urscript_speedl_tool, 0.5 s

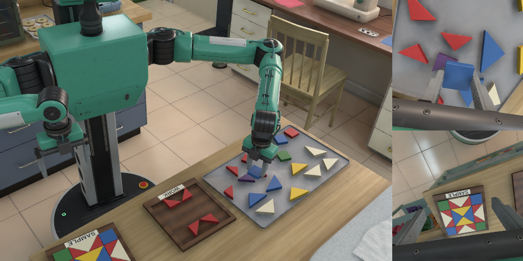R -334 811 855, 0 100 0, 86 0 50, 110. L 245 994 1054, 0 100 0, 80 0 -60, 45. Base. Camera 1853, 2 62 79, 100 -4 0

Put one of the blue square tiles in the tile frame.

speedl(in_tool([0.000, -0.001, 0.000, 0.00, 0.00, 0.00]), a=5) # right
rq_move(0) # right
speedl(in_tool([-0.239, -0.035, -0.001, 0.00, 0.00, 0.19]), a=5) # left
rq_move(165) # left
set_base([0.000, 0.000, 0.000])
